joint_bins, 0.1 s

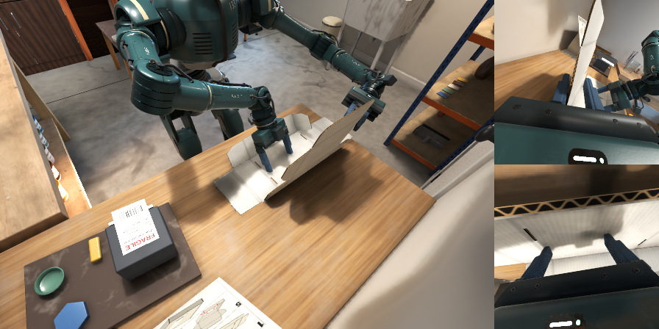R joints 97 22 -117 111 51 -66 99, 488 -48 18, 55 4 -83, -8 100 0, 99. L joints 58 39 -54 72 -40 55 -68, 597 109 161, 23 -97 -11, -95 -24 18, 28. Torso joints 375. Base. Camera 763 -486 610, -43 45 -78, 67 74 5

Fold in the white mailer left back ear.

128 128 128 128 128 128 128 231 129 125 125 123 136 122 134 72 128 128 128 128
